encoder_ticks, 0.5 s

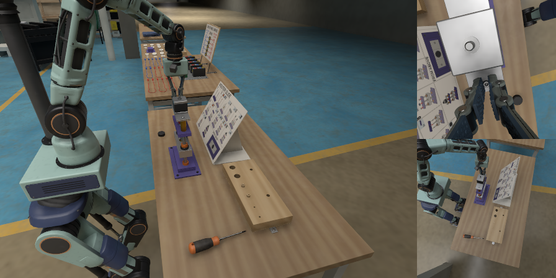R joints -7 17 31 105 -10 61 129, 404 241 287, 0 0 -100, -100 -3 0, 9. Torso joints 358. Base. Camera 278 -740 699, 22 82 -53, 96 -26 0
1971,2240,2400,3243,1936,2741,3520,9,358,0,0,2048

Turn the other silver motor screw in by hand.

2039,2253,2483,3243,1904,2745,3210,24,359,0,0,2048
